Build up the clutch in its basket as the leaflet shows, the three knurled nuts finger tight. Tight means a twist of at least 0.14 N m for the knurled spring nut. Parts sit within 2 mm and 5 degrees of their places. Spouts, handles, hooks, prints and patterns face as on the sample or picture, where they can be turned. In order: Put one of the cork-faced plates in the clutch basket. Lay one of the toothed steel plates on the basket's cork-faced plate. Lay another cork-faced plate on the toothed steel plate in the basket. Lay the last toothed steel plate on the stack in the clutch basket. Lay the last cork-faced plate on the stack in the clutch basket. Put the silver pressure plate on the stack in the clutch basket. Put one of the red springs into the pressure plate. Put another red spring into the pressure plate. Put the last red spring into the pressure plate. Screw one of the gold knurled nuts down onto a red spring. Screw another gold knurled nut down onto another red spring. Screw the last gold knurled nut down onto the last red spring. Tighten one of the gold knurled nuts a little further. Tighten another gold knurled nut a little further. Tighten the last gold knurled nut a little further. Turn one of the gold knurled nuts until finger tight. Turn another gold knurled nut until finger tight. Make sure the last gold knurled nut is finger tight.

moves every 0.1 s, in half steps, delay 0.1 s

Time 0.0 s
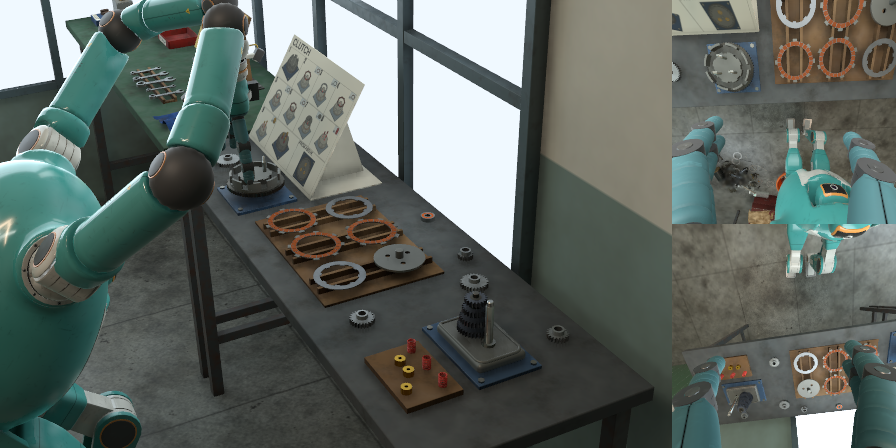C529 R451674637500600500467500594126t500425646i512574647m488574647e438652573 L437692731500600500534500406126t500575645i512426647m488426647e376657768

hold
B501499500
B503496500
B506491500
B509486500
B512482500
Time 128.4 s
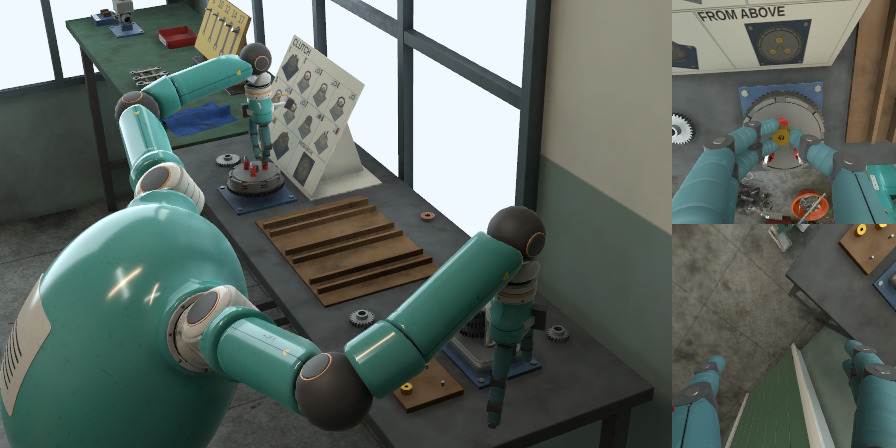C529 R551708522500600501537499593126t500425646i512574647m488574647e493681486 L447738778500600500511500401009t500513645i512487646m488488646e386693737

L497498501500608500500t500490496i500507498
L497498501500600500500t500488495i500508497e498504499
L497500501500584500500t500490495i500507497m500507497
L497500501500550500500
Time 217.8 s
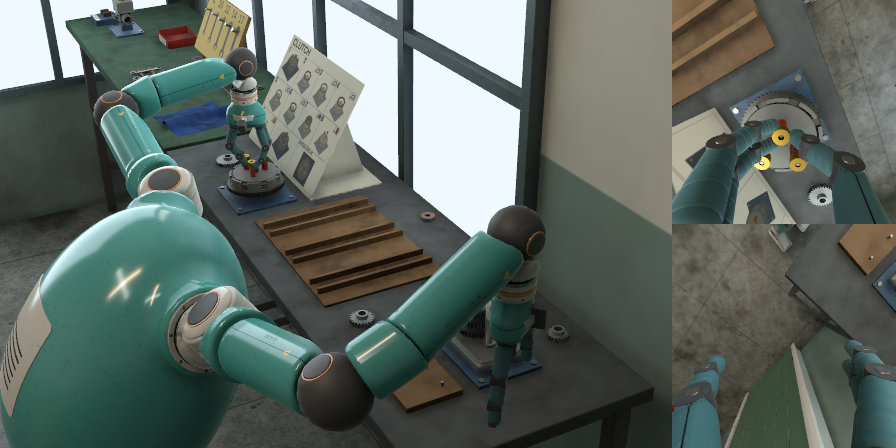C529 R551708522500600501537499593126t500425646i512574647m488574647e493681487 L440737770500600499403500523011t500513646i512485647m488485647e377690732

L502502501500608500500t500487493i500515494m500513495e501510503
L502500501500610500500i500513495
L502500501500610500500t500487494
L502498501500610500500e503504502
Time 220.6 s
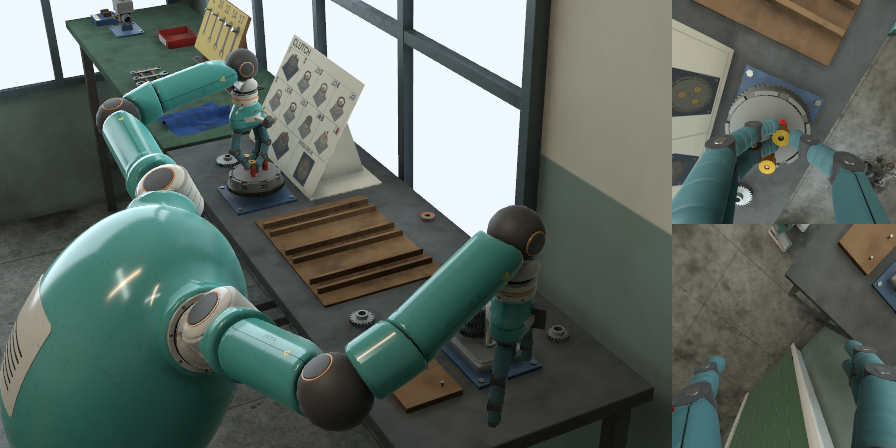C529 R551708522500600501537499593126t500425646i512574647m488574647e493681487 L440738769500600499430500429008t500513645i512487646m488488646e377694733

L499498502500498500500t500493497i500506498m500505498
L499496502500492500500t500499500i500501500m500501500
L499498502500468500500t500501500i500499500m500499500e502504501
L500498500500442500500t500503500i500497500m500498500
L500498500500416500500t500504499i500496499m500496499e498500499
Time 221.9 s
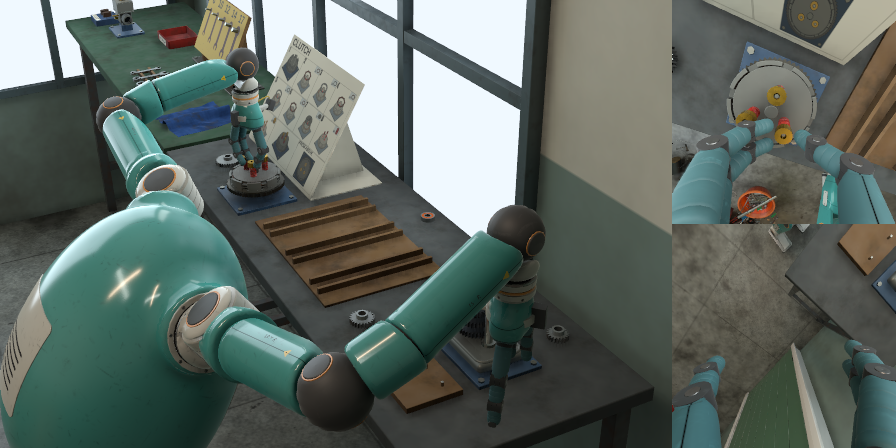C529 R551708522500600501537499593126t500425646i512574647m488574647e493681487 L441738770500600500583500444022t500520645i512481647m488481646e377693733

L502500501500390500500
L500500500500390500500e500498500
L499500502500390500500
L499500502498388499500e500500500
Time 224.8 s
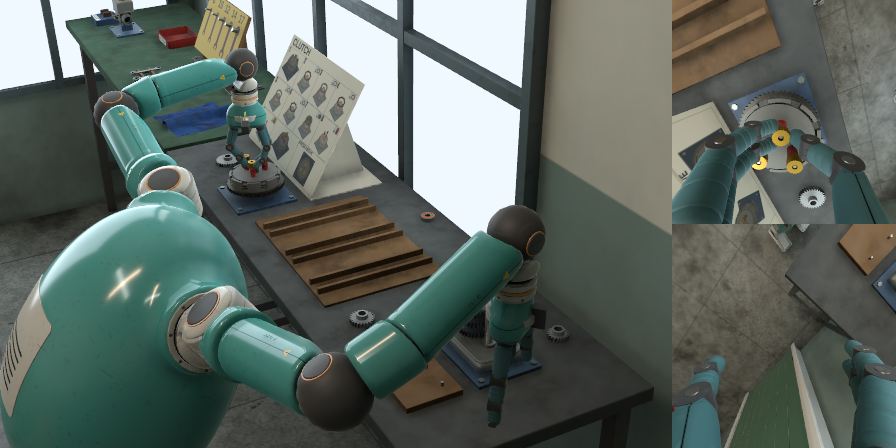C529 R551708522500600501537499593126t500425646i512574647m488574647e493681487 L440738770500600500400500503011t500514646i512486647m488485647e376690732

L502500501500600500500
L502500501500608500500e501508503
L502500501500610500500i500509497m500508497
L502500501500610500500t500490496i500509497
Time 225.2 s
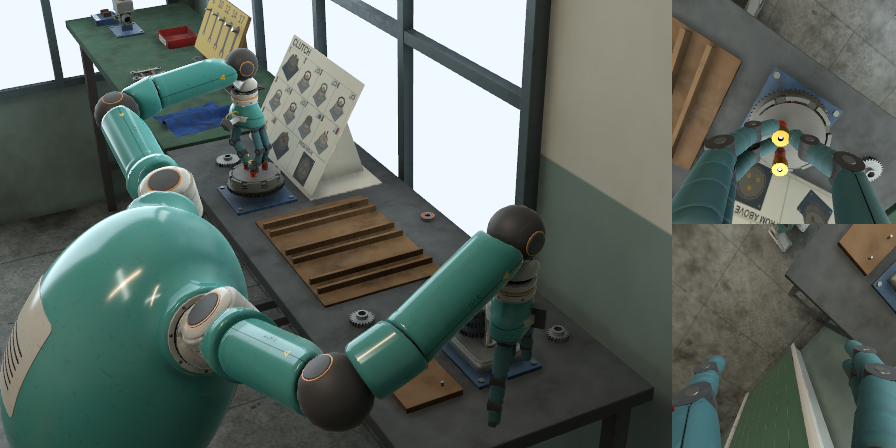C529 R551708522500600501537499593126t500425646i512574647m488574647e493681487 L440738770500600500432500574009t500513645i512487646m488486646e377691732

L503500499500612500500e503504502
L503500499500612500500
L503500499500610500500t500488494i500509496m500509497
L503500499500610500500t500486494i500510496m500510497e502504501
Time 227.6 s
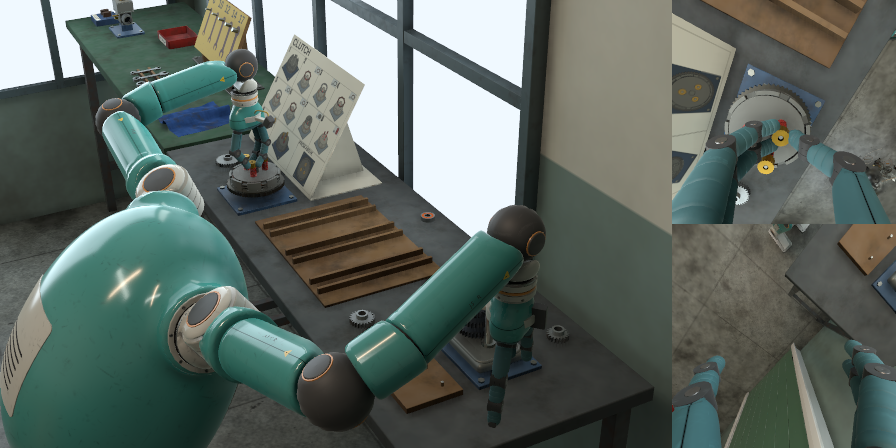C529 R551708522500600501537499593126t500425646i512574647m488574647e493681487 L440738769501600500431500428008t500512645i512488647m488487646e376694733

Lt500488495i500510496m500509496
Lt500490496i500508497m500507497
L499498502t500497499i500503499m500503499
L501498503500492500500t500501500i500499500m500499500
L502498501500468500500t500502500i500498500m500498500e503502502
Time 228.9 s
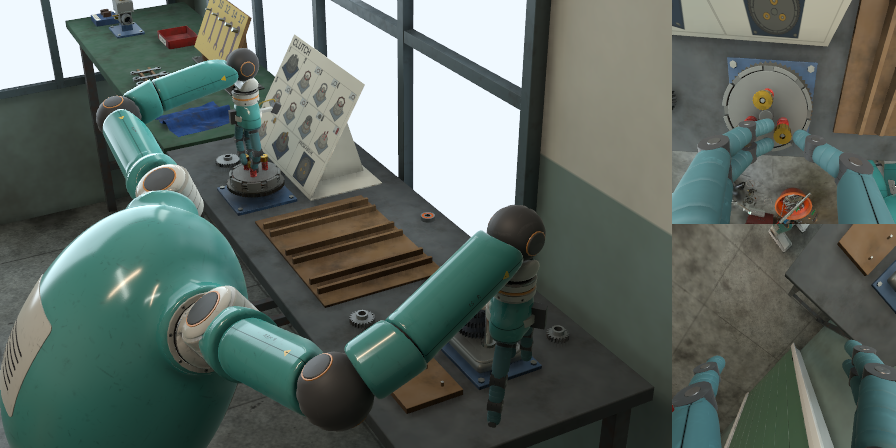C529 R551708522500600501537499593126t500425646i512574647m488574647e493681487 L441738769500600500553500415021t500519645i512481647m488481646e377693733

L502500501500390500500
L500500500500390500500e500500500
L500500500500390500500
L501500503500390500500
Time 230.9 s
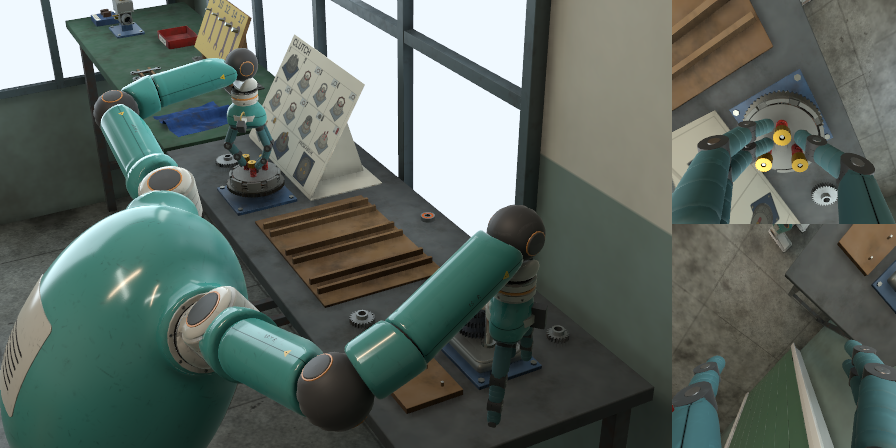C529 R551708522500600501537499593126t500425646i512574647m488574647e493681487 L440738770500600500400500498022t500520645i512481647m488481646e377690732

L500500500500482500500
hold
L500500500
Lt500497500i500505499m500504500
L500502500500502500500t500496500i500506499
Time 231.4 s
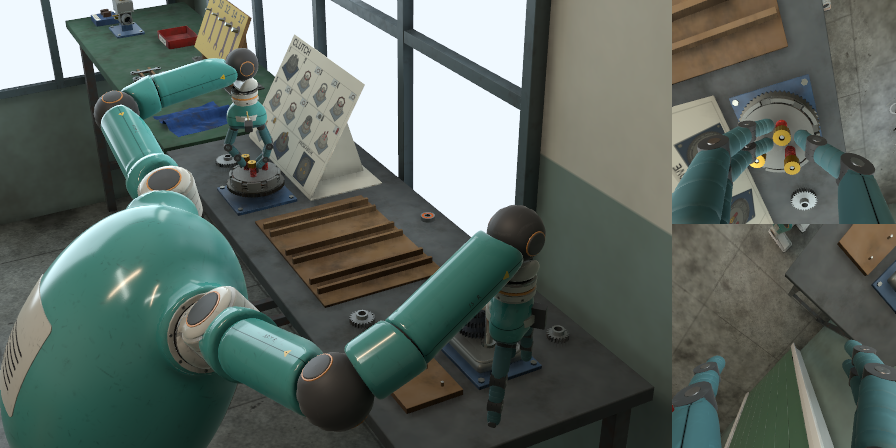C529 R551708522500600501537499593126t500425646i512574647m488574647e493681487 L440738770500600500401500490022t500520645i512481647m488481646e377690732

L497502501500506500500i500506500m500504500
L497500501500508500500t500496500i500505500m500505500
L499500502500512500500t500496500i500501500
L499502502500530500500t500496501i500499500m500501500
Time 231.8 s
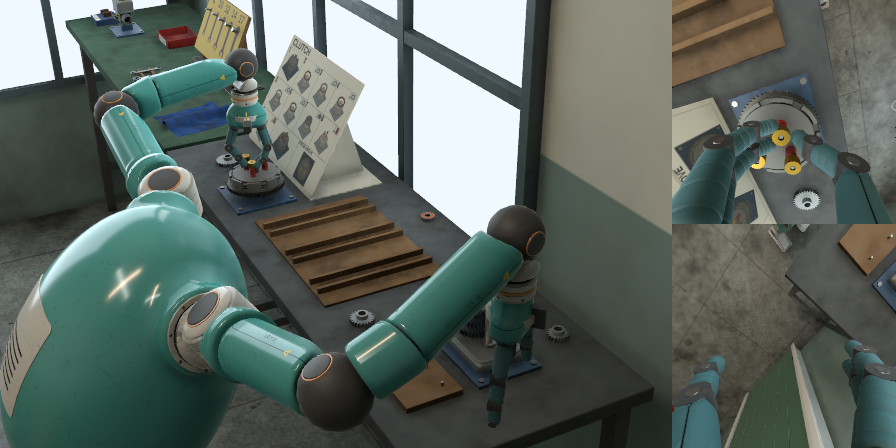C529 R551708522500600501537499593126t500425646i512574647m488574647e493681487 L440738770500600500400500493013t500516645i512486647m488485647e376690732

L499502502500552500500t500499499i500503499m500502499
L499500502500578500500t500494497i500509497m500506498e499508502
L501500503500600500500t500491496i500512496m500509497
L501500503500608500500t500491496i500510496
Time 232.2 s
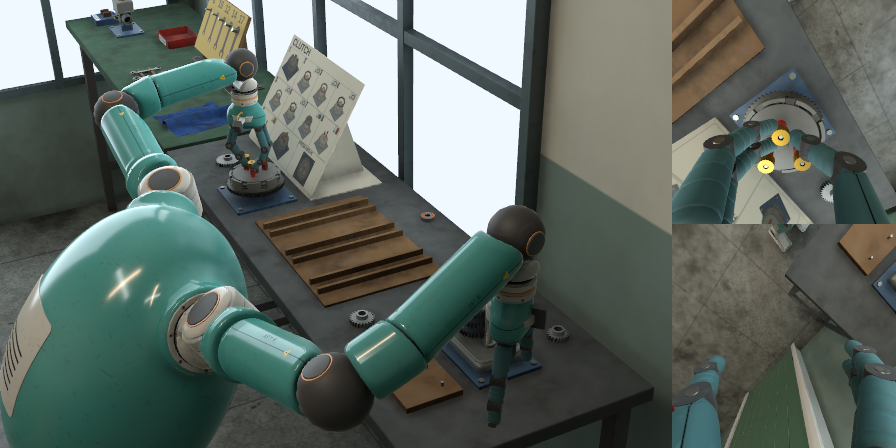C529 R551708522500600501537499593126t500425646i512574647m488574647e493681487 L440738770500600500408500540010t500514645i512487647m488486647e377691732

L502500501502610501500t500490496i500510496m500509497e502504501
L502500501502610501500t500489495i500511496
L502500501500610500500t500488495i500511496m500510496e502504501
L502500501500610500500
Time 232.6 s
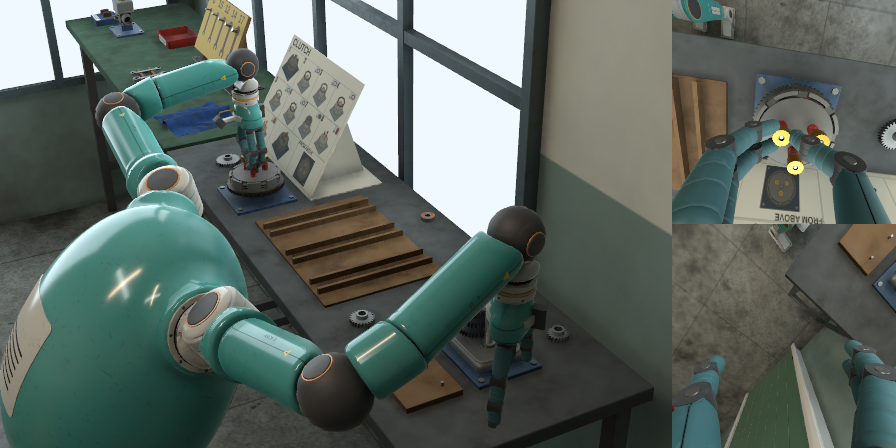C529 R551709522500600501537499593126t500425646i512574647m488574647e493681487 L440738770500600500458500591009t500513645i512487646m488487646e377691732

L502500501500612500500i500512496m500510496e501508503
L503500499500612500500t500487494
L501500498500610500500
L501500498500610500500i500512495e500504500
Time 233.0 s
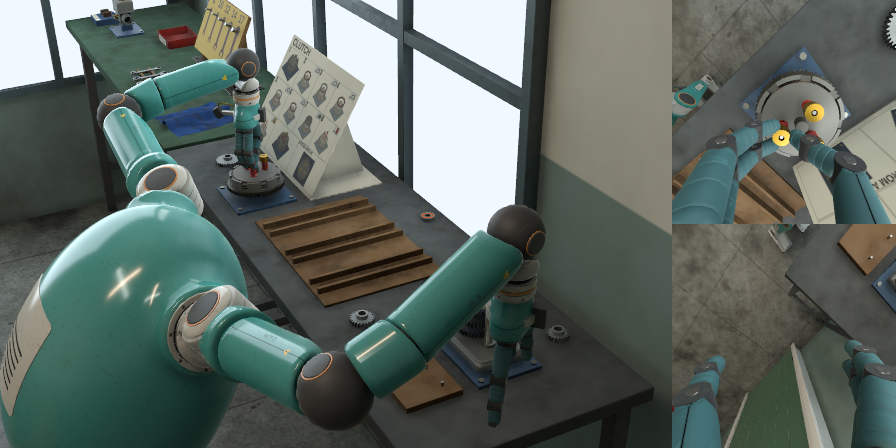C529 R551708522500600501537499593126t500425646i512574647m488574647e493681487 L441738770500600500540500592008t500513645i512488647m488488646e377692733

L501500498500610500500
L501500498500610500500
L501500498501610498500e498504499
L499500497501610498500
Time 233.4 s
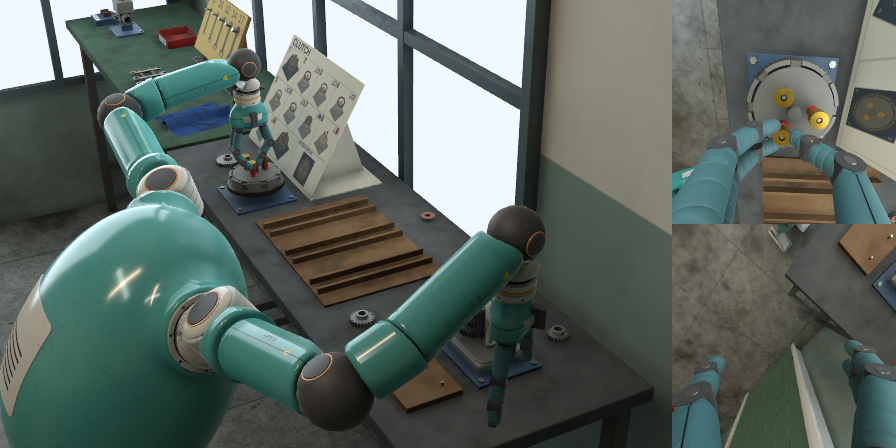C529 R551708522500600501537499593126t500425646i512574647m488574647e493681487 L441738770500600499594500533008t500513645i512488647m488488646e378692733

L499500497500612500500e497510501
L499500497502612501500
L499500497500610500500
L497500498500610500500e498504499
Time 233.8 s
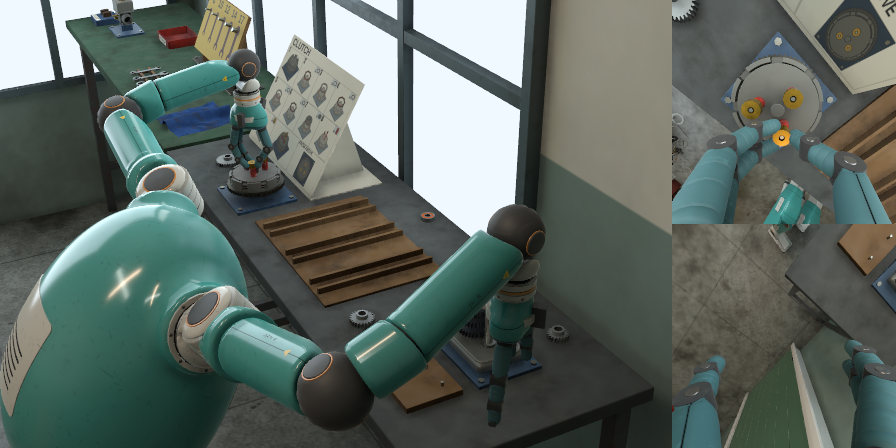C529 R551708522500600501537499593126t500425646i512574647m488574647e493681487 L441738769500600500582500443008t500513645i512488647m488488646e377693733

L497500498500610500500
L497500498500610500500e497510501
L497500498500610500500
L496500500500612500500
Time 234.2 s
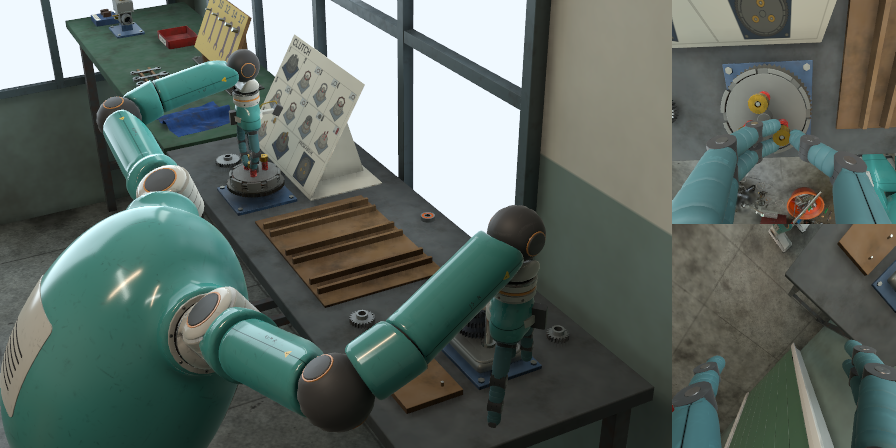C529 R552708522500600501537499593126t500425646i512574647m488574647e493681487 L441738769500600500524500403008t500513645i512488647m488488646e377694733

L496500500500610500500e500504500
L497500501500598500500
L497500501500582500500
L497500501500550500500
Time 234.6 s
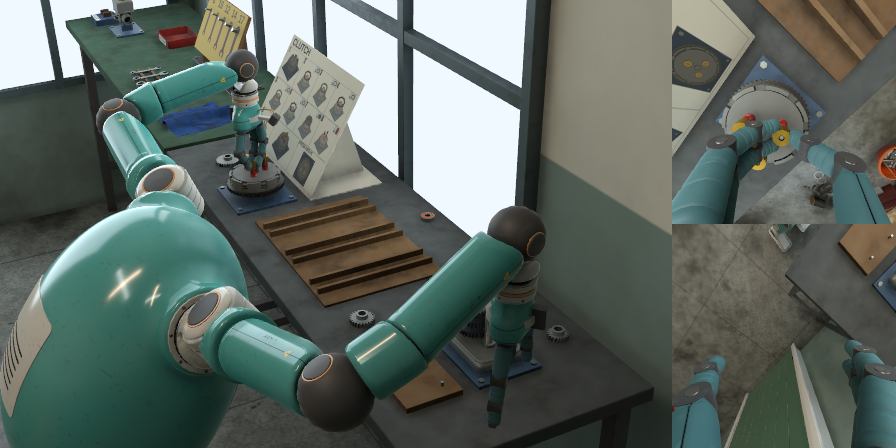C529 R551709522500600501537499593126t500425646i512574647m488574647e494682487 L440738769501600500447500415008t500513645i512488647m488488646e377695733

hold
hold
hold
L500498500500498500500t500493497i500506498m500505498
L499498502500492500500t500501500i500501500m500501500
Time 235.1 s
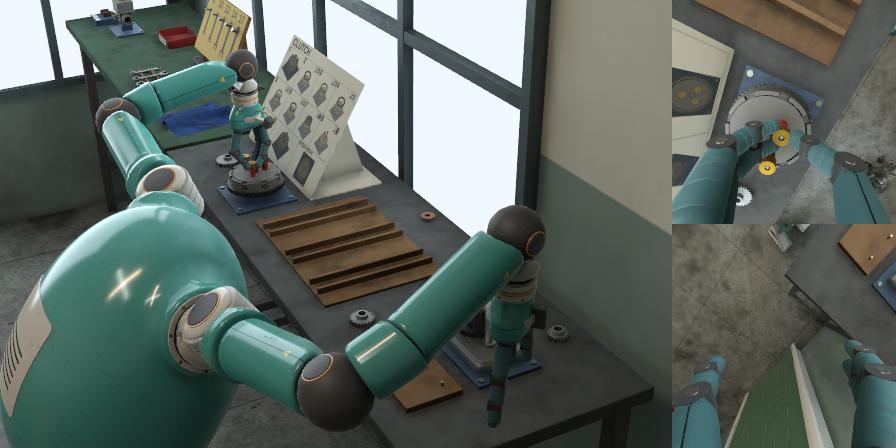C529 R551708522500600501537499593126t500425646i512574647m488574647e494682487 L440738769501600500430500429008t500513645i512488647m488488646e376694733

L500498500500472500500t500502500i500499500m500499500e503502502
L500498500500448500500t500502500i500497500m500497500
L500500500500424500500t500503500i500496500m500496500e503500502
L502500501500406500500t500504500i500494500m500496500
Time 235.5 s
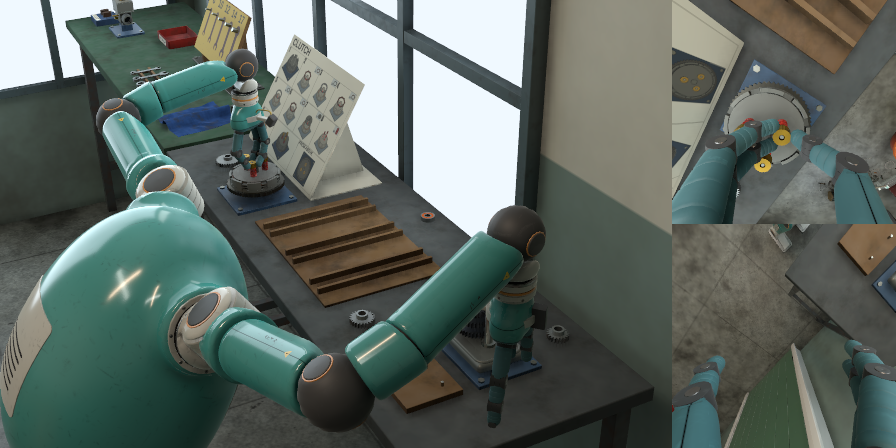C529 R551709522500600501537499593126t500425646i512574647m488574647e494682487 L440738769501600500446500416013t500516645i512486647m488486647e377694733

L502500501500398500500t500504500i500494499e503500502
L502500501500398500500i500497499m500498500
L502500501500398500500i500499500
L501500498500398500500m500499500e502498501
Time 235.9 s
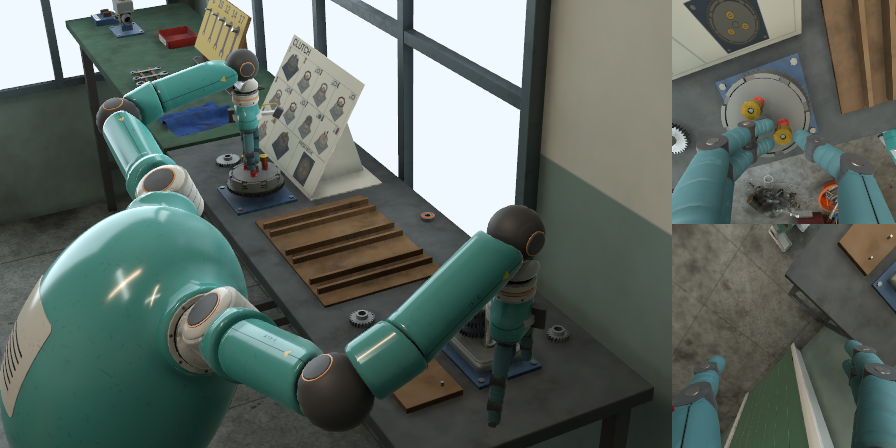C529 R551708522500600501537499593126t500425646i512574647m488574647e494682487 L441738770500600500526500403022t500520645i512480646m488482647e377693733

L503500499500396500500
L502500501498396499500
L499500502498398499500e500500500
L499500502500398500500
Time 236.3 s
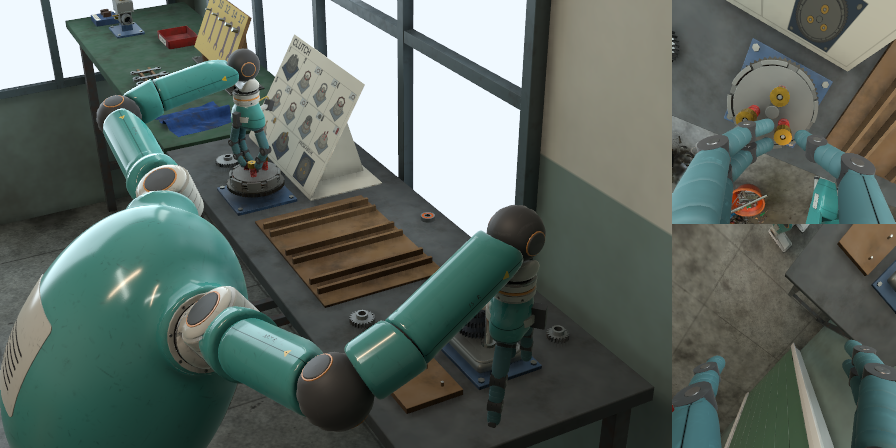C529 R551708522500600501537499593126t500425646i512574647m488574647e493681487 L441738770500600500581500442022t500520645i512481647m488481647e377693733

L502500501500396500500
L502500501500396500500e502500501
L499500502500398500500
L499500502500398500500
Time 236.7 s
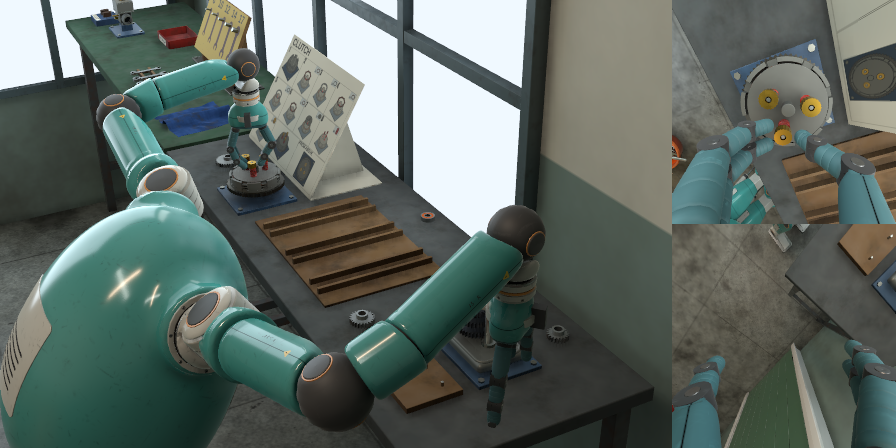C529 R551708522500600501537499593126t500425646i512574647m488574647e494682487 L441738770500600500599500515022t500520645i512481647m488481647e377693733

L500500500500398500500e500498500
L500500500500398500500
L499500502500398500500
L497500501500396500500e500500500
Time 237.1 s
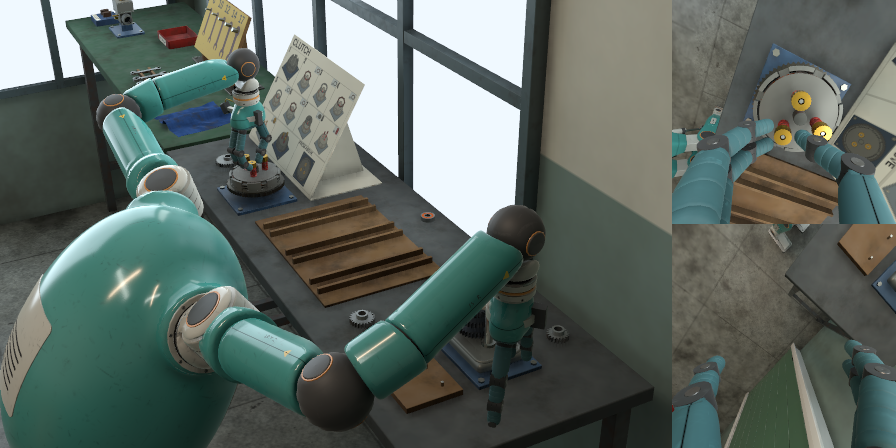C529 R551708522500600501537499593126t500425646i512574647m488574647e493681487 L441738770500600500560500580022t500520645i512481647m488481647e377692733

L498500499500396500500
L498500499498398499500
L500500500500398500500e500498500
L500500500500400500500
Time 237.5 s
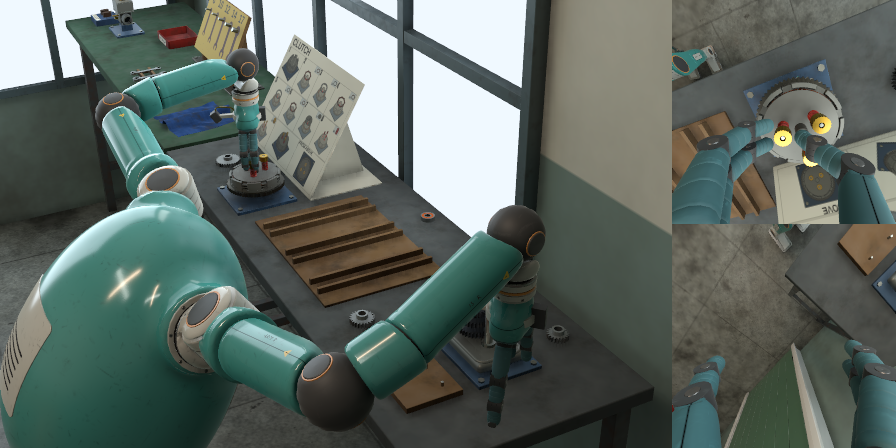C529 R551708522500600501537499593126t500425646i512574647m488574647e493681487 L440738770500600500477500597022t500520645i512481647m488481647e377691732

L500500500500408500500
L498500499500422500500e498500499
L500500500500454500500
L500500500
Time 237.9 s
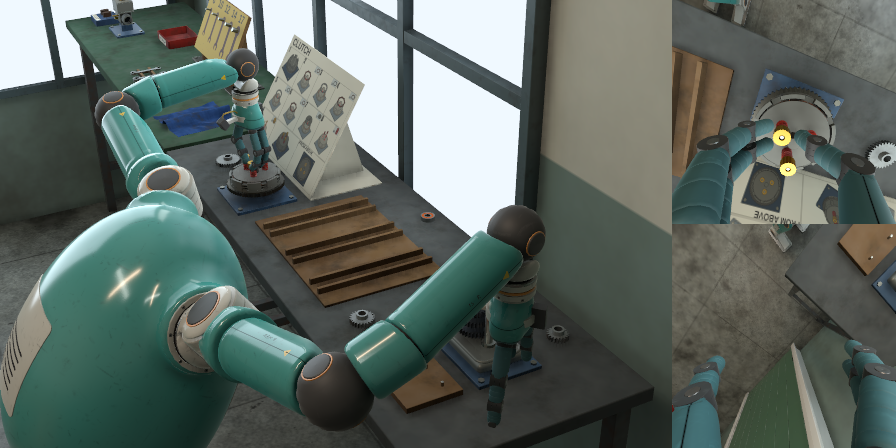C529 R551708522500600501537499593126t500425646i512574647m488574647e493681487 L440738770500600500427500569022t500520645i512481647m488481647e377691732

hold
hold
Lt500497500i500504500m500504500
L499502502500504500500t500496500i500505500m500505500
L499504502500506500500t500496500i500505500m500505500
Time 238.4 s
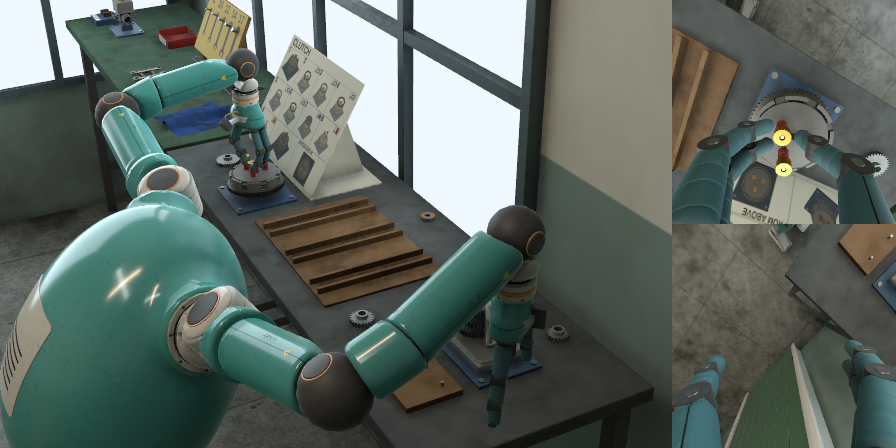C529 R551708522500600501537499593126t500425646i512574647m488574647e493681487 L440738770500600500423500564021t500520645i512481647m488482647e377691732

L499504502500510500500t500496500i500505500m500505500
L499502502500528500500t500496501i500505500m500505500
L499500502500550500500t500496501i500501500m500500499
L499500502500574500500t500497498i500504498m500504498e502504501
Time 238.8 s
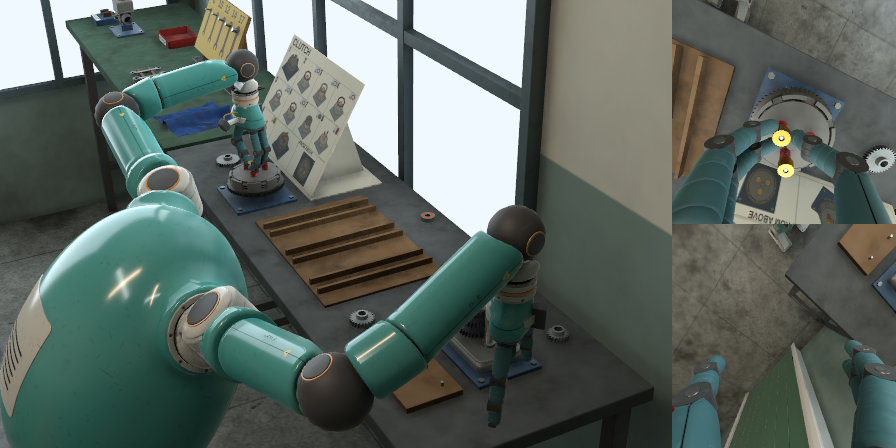C529 R551708522500600501537499593126t500425646i512574647m488574647e493681487 L440739770500600500431500572012t500515645i512486647m488486647e377691732

L502502501500592500500t500488494i500512495m500511495
L502500501500600500500t500481489i500519491m500519492e502508504
L502500501500602500500t500479488i500520491m500520491
L502500501500602500500t500479489m500519492
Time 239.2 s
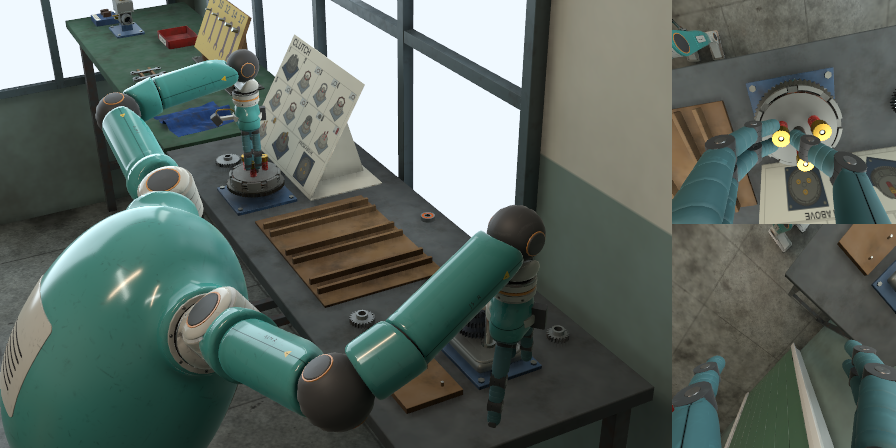C529 R551708522500600501537499593126t500425646i512574647m488574647e493681487 L441739770500600500488500599008t500513645i512488646m488488646e377692733

L503498499502602501500e502504501
L501498498500602500500i500518492
L501498498500604500500t500485493i500514495m500514495
L501498498501604498500t500486493i500512495m500512495e500502500
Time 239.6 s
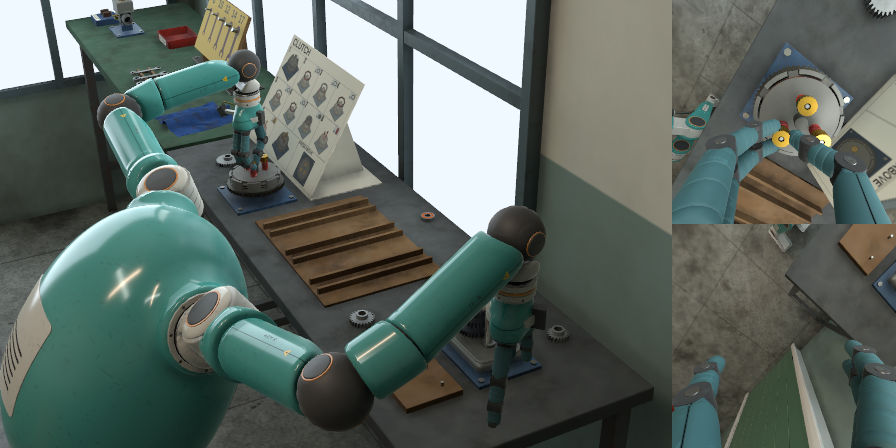C529 R551709522500600501537499593126t500425646i512574647m488574647e493681487 L441739770500600499560500580007t500513644i512488646m488488646e378692733

L501498498501602498500t500483492i500514494m500515494
L499500497500602500500t500485494i500513495m500513495e499510502
L499500497502602501500t500485493
L499500497500602500500m500512495
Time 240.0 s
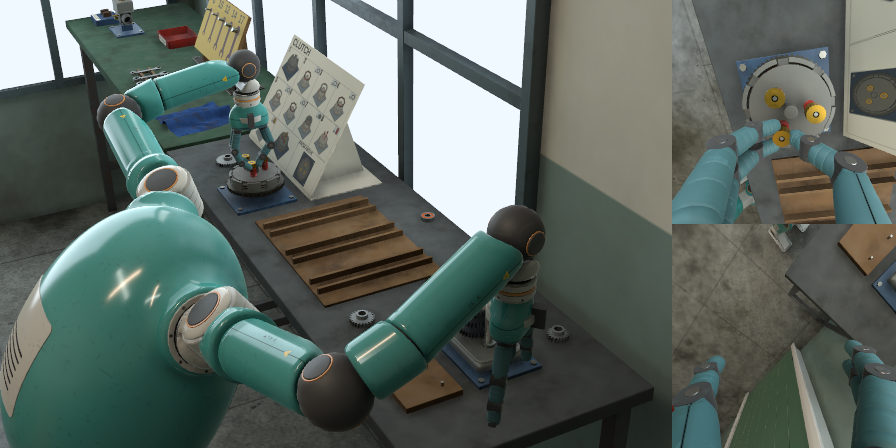C529 R551708522500600501537499593126t500425646i512574647m488574647e493681487 L441739770500600500599500515008t500513645i512488646m488489646e378693733

L499500497500604500500e498504499
L498500499500604500500
L498500499500602500500
L498500499500602500500e499508502
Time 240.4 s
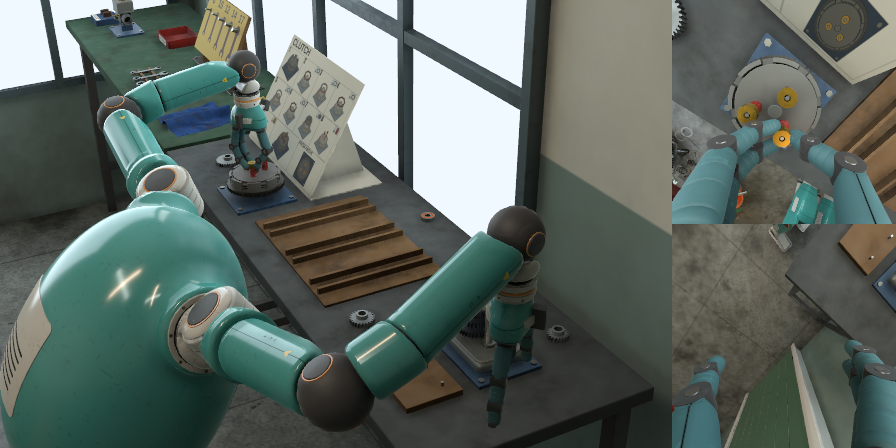C529 R551709522500600501537499593126t500425646i512574647m488574647e494682487 L441739769500600500581500441008t500513645i512488646m488489646e377693733

L497500498500602500500
L497500498500602500500t500483492i500514494m500513495
L496500500500602500500e498504499
L497500501500592500500t500481491i500516493m500514494
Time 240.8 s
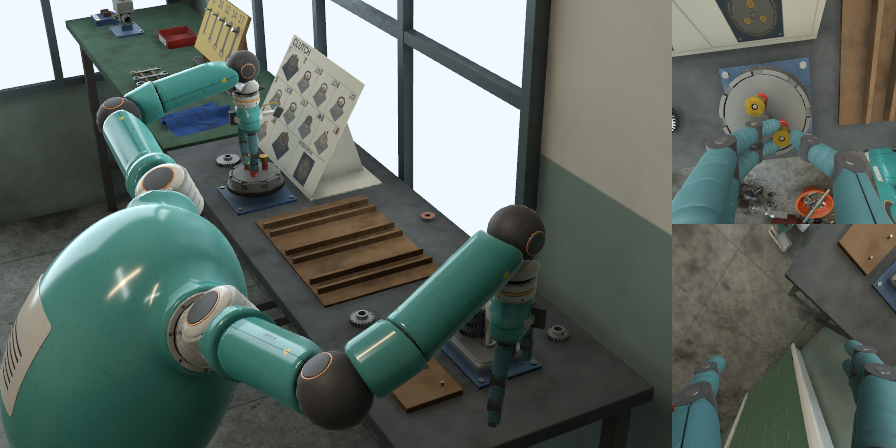C529 R551708522500600501537499593126t500425646i512574647m488574647e493681487 L441739769500600500517500401008t500513645i512488647m488489646e377694733

L497500501500582500500t500479489i500518492m500516493
L497500501500572500500t500478488i500519491m500516492
L497500501500562500500m500516493e500504500
L500500500500554500500i500521490m500513493
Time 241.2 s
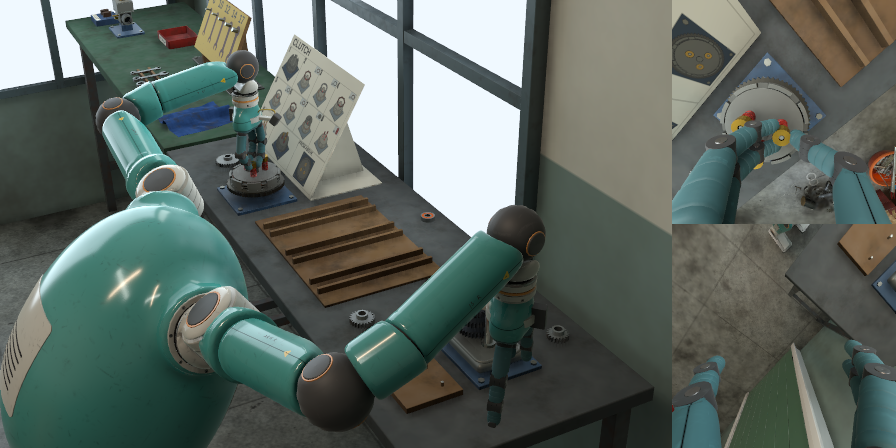C529 R551708522500600501537499593126t500425646i512574647m488574647e494681487 L440739769500600500456500410007t500513645i512487647m488491646e377694733

L500498500500544500500i500522490m500511495
L501498498500526500500
hold
hold
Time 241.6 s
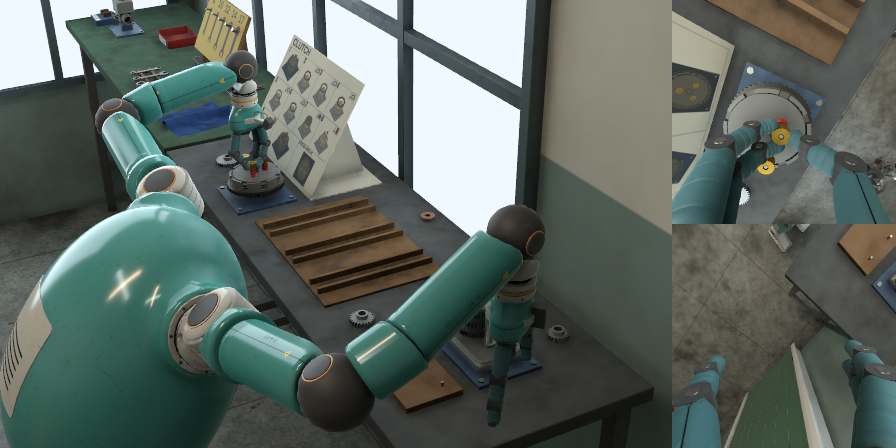C529 R551708522500600501537499593126t500425646i512574647m488574647e494682487 L440739770500600500431500428005t500512644i512486647m488494644e376695733

Lt500484492i500518492m500506497
Lt500495498i500506498m500502499
Lt500501500i500499500m500499500
Lt500502500i500498500m500498500
Lt500503500i500498500m500497500
Lt500504500i500497500m500496500
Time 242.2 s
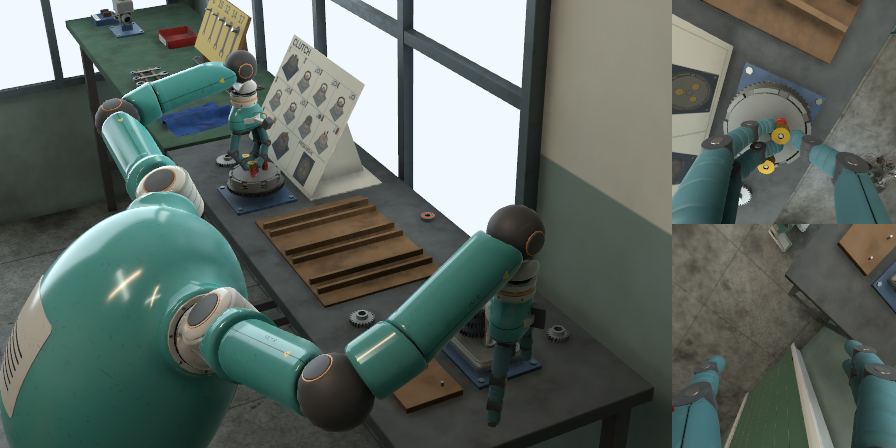C529 R551708522500600501537499593126t500425646i512574647m488574647e494682487 L440739770500600500430500428011t500515644i512482647m488492645e376695733

Lt500505501m500490501
Li500498499m500488501
Lm500488501
L500500500500500500500i500500499m500494501
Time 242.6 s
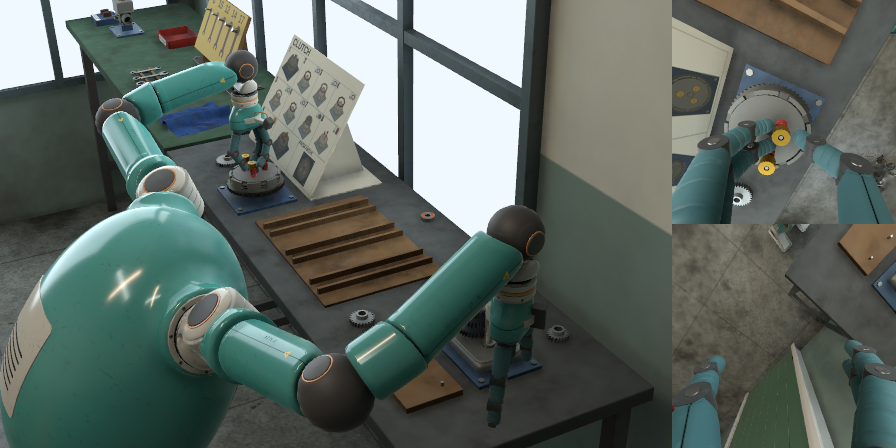C529 R551708522500600501537499593126t500425646i512574647m488574647e494682487 L440739769500600500430500429021t500519645i512480647m488482646e376695733

Lm500499501
L499496502t500501500m500501500
L500492500m500502500
L502482501500498500500
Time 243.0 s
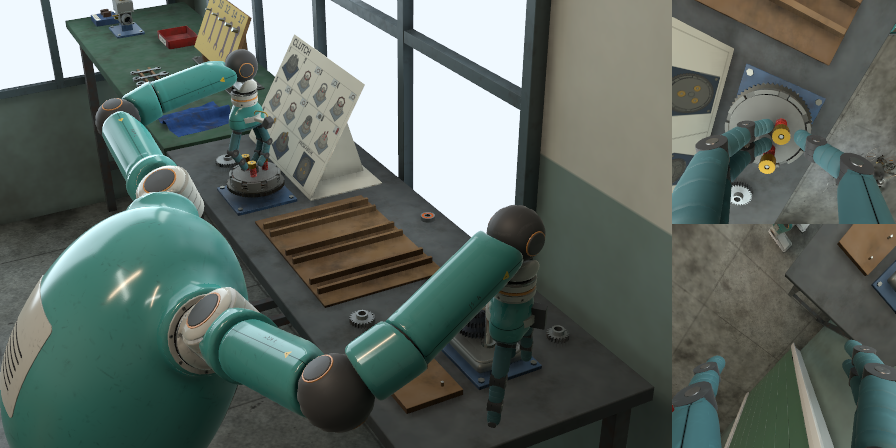C529 R551708522500600501537499593126t500425646i512574647m488574647e494682487 L440738769500600500430500429023t500520645i512480646m488480646e376695733

L502476501500490500500
L504480505500458500500e510500506
L507488508500424500500e514500508
L509494512500410500500e513494505
